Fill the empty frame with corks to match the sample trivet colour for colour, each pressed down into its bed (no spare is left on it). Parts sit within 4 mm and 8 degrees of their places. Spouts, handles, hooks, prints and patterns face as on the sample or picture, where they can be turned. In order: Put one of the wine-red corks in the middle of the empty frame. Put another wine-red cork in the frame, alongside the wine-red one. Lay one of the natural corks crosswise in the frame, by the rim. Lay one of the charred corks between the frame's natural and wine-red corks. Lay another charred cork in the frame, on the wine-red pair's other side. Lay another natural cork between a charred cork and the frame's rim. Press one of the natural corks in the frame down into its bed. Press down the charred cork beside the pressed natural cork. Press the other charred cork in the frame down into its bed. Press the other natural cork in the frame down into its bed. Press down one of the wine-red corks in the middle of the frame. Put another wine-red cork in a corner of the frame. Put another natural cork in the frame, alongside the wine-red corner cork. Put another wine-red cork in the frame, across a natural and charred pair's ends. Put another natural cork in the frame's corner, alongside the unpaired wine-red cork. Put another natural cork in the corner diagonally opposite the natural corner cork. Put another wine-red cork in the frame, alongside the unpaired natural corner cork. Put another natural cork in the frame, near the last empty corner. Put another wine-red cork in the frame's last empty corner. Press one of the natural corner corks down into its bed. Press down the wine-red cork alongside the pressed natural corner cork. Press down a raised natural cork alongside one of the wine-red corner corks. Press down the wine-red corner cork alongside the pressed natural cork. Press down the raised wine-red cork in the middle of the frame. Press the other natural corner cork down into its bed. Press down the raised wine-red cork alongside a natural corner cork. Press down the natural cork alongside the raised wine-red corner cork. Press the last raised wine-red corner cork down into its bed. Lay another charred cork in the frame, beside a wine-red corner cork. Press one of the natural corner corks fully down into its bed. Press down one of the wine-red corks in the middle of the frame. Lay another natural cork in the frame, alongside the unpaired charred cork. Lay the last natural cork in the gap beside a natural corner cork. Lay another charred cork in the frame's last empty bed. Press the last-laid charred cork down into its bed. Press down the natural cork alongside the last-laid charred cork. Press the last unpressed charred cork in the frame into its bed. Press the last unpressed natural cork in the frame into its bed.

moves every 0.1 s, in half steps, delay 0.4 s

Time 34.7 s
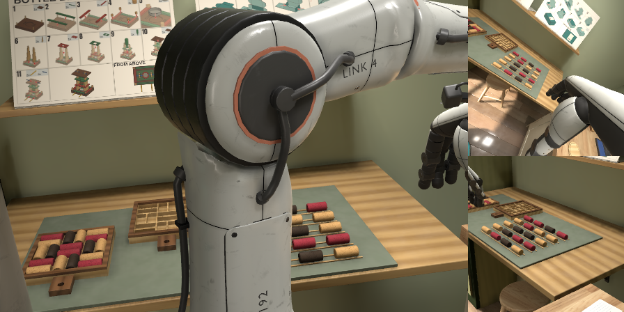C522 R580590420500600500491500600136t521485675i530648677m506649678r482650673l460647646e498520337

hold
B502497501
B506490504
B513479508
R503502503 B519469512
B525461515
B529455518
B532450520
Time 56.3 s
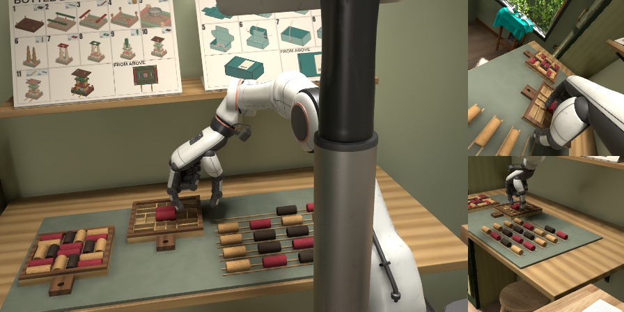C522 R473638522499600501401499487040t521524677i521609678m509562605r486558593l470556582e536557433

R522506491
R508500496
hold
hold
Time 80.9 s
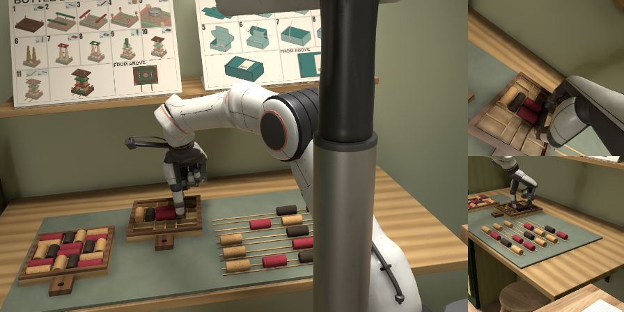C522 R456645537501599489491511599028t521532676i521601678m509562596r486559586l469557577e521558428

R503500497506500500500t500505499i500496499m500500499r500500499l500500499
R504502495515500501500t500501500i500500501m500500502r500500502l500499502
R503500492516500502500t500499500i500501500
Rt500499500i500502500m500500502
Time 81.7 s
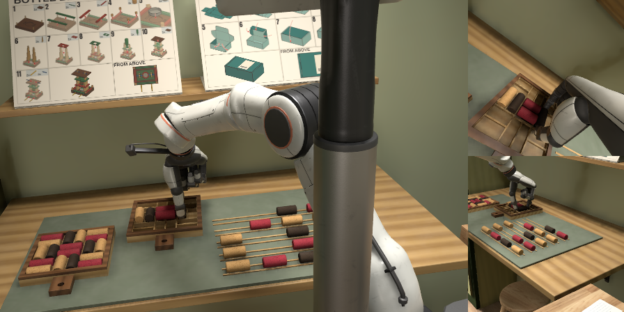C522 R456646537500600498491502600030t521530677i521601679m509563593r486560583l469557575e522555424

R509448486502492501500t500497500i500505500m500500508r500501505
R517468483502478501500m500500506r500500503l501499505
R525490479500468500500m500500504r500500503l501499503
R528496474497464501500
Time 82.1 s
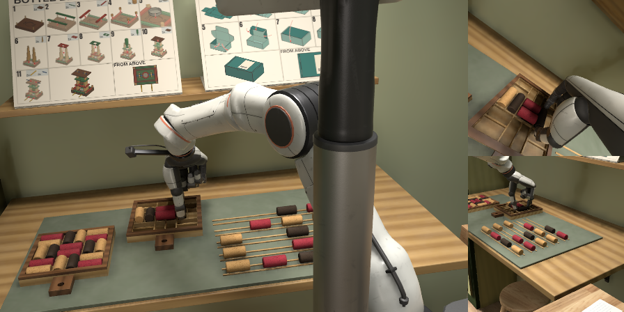C522 R456644537500600499491501600038t521525677i521606678m509562596r486559585l469557577e523554422

R530496470497462501500m500500502r500499502l500500502
R530496470499462502500r500499502
R532496471499462502500
R532498471499462502500r500499502
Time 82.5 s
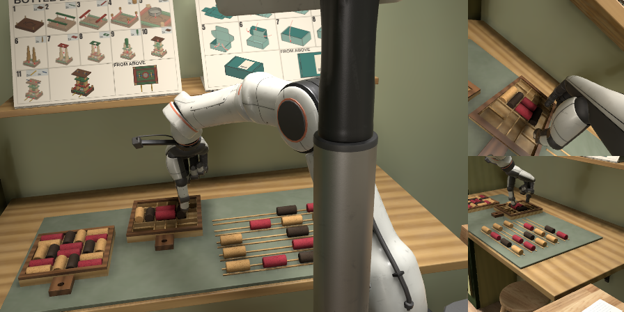C522 R459638533501600500474500596040t521524677i521609678m509562604r486559590l470556583e529550417

R530498470497460501500
R530498470497462501500r500499501
R530498470497462501500
R530500470498462499500
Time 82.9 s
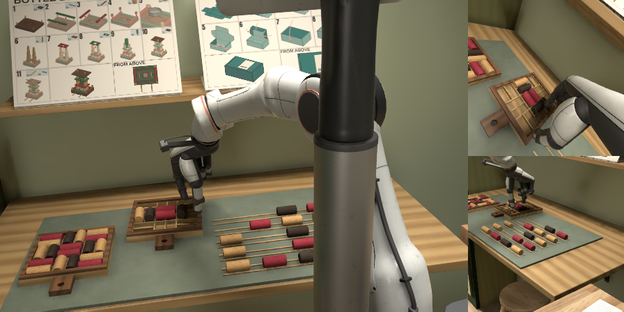C522 R465637528500600500450500587040t521524677i521609678m509562605r486559592l469556585e534548414

R530500470499462502500
R530500470497462501500
R532500469497460501500
R530502470497460501500
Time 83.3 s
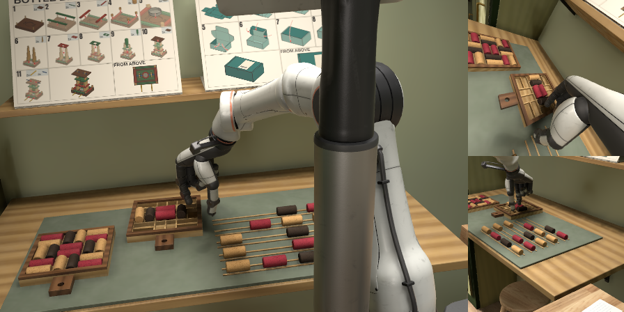C522 R471637522500600500427500569040t521524677i521609678m509562605r486558593l469556585e539546411

R530504470498462499500
R530504470496462499500
R530504470496460499500
R530506470496460499500
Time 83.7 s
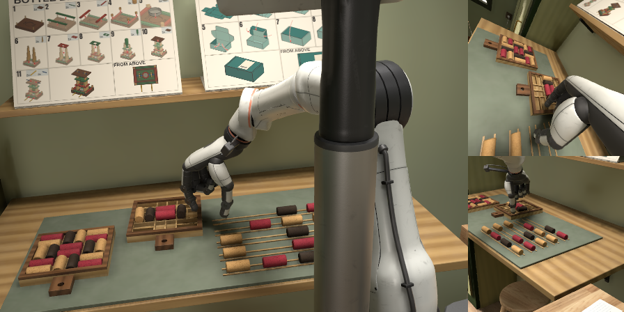C522 R477638516500600501410499545040t521524677i521609678m509562605r486557594l469556585e541546410

R527508472496464499500
R526508475498466499500
R523506478497472501500
R517504483496478499500
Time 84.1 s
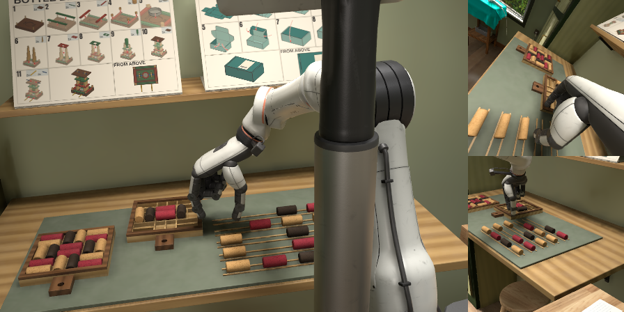C522 R483638510500600501401500516040t521524677i521609678m509562605r486557593l469556585e543546412

R510502489496486499500
R506502494
hold
hold
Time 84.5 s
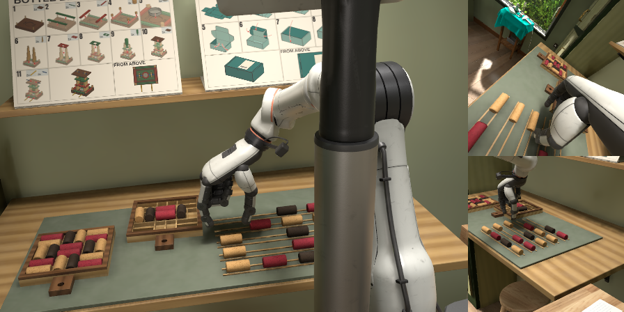C522 R488640504499600502400499491040t521524677i521609678m509562605r486557594l469556585e543547415

hold
R501522498500502500500t500506500i500494500
R503544497500504500500
R503542497t500506500i500494500
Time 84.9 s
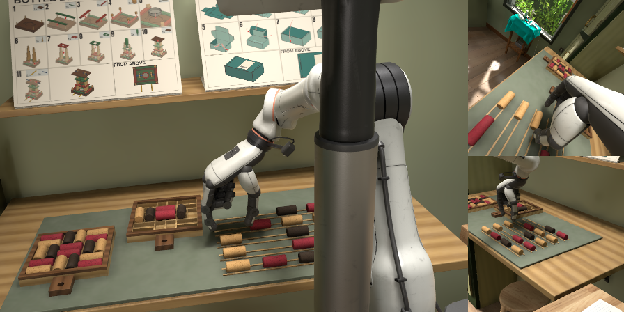C522 R490641503500600500401500485040t521524677i521609678m509562605r486557594l469556585e543547416

R503524499t500505500i500494500
R501510498t501504499i501494499
Rt502515497i502484497m500500496r500500497l501500497
R501498498t502520496i502480495m500499495r500500496l501501496
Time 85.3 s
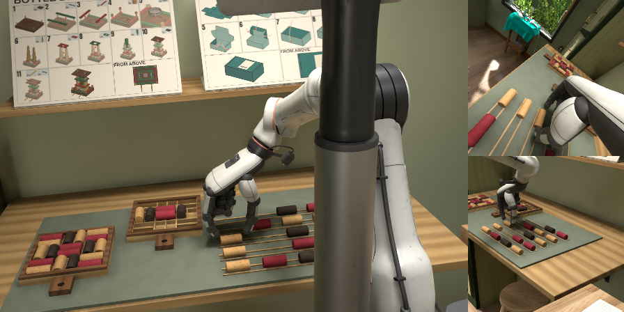C522 R490648503500600499401500487032t521529677i521604678m509562605r486557594l469556585e543548418

R501494498t501521495i502480495r500500496
R503478499t501520496m500500495r500500496l501501496
R503460499500502500500t501518496i502483496m500500495r500500496
R499460502501514498500t501516497i502484497r500500496l501501497
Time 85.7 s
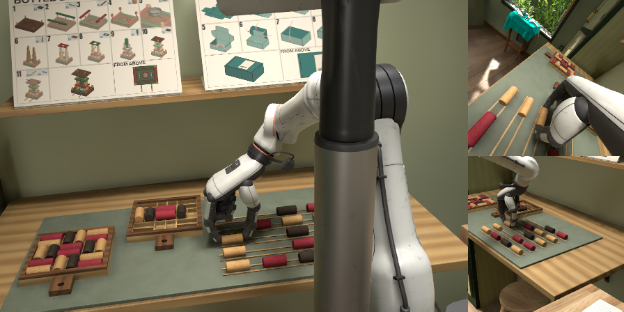C522 R490649503500600500401500487027t522532676i522600678m509562602r486557591l470556582e543548418

R496468505499526497500t501515497i502485497m500500496r499501496l500501497
R490470511499534497500t501514497i502486497m500500496r499501496l500501497
R485470518499538497500t501512497i501487497m500500496r500501496l500501497
R481474523499538497500t501512498i501488498m500501496r500501497l500501497
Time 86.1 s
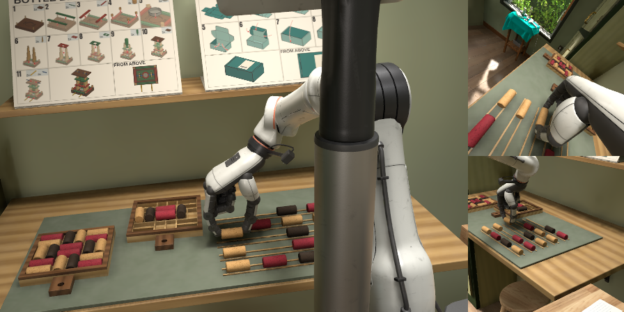C522 R490643503500600500400500491027t521533676i522600678m509561596r486557586l470557578e543547415

R478480526498536499500r500501497l500501497
R477486528500536500500t501514497i502487497m500502498r499502498
R477490528501538498500t500513498i501487497
R476492530501538498500t500511498i501488497m500501499r499502499
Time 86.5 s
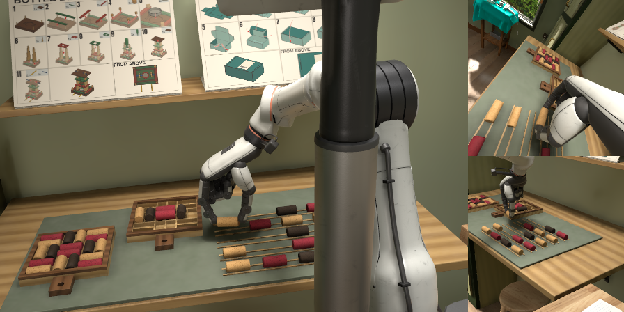C522 R487638506502600498401503515027t521532676i522600678m509561592r486558582l469559575e544546411

R476494532501538498500t501512498
R476498530501538498500t501513498
R476498530501538496500t501514497i502487497
R476498530501538496500t501515497i502485497
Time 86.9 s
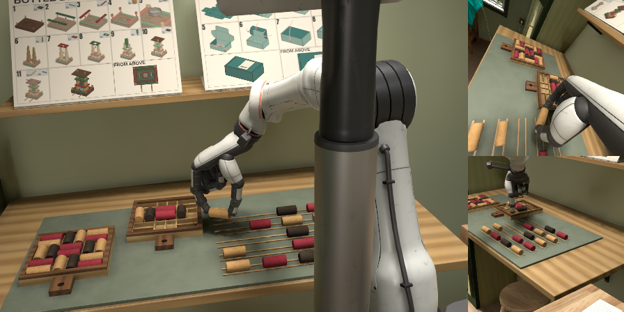C522 R481635513503600494411505545028t521532676i521600678m509564589r486560580l469559572e542546411

R476498530501536498500
R478498532501536498500t501517497i502484497
R478500532501538496500
R476500530501538496500t501516497
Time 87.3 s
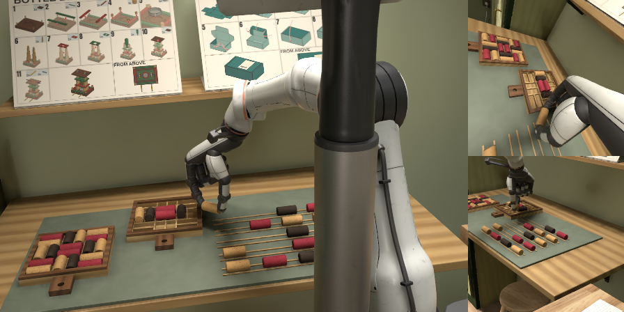C522 R476635520503600492428508569028t521532676i522600678m509564589r485561579l469559572e539546412

R476500530501538496500t501514497i501485497
R476502530499538496500t501513497i501486497
R479504529499536497500t501512498i501487498
R480502527501534498500t501511498i502488498
